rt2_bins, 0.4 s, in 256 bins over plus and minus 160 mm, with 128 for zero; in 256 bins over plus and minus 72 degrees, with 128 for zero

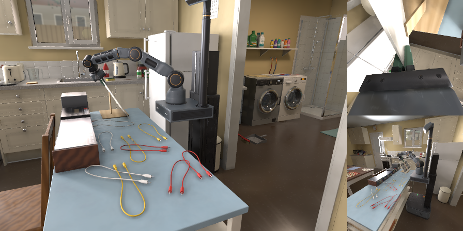R 511 -308 242, -49 -22 -85, 87 2 -50, 3. Base. Camera 658 1391 472, -37 -89 -28, -92 38 1

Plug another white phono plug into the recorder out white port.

0 125 129 135 128 128 128 255 128 128 128
